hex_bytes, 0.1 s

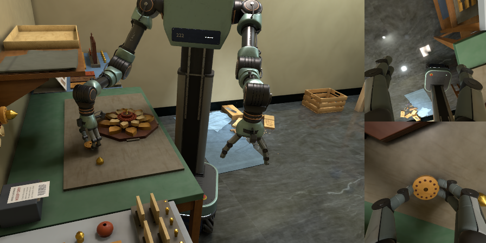R -365 687 1057, 0 100 0, 75 0 -66, 44, tips 0 -30 145, 12 31 146, -12 31 146. L 247 559 820, 0 100 0, -99 0 13, 126, tips 0 75 145, 12 -74 147, -12 -74 147. Base. Camera 720, 2 47 88, 100 -5 0

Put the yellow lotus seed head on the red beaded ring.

89F7F079D8008007A9C52800800800800800800800800800800800800800800800000800800800800800800800800800800800800
